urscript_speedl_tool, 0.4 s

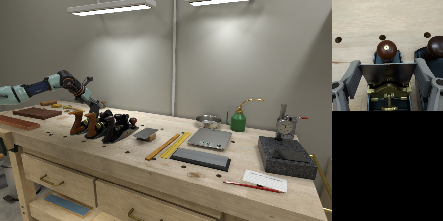R -400 269 1117, 33 69 65, 89 1 -45, 72. Base. Camera 391, 0 26 97, 100 -1 0

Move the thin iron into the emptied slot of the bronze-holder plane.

speedl(in_tool([-0.003, -0.001, -0.001, 0.00, 0.00, 0.00]), a=5)
rq_move(95)
set_base([0.000, 0.000, 0.000])
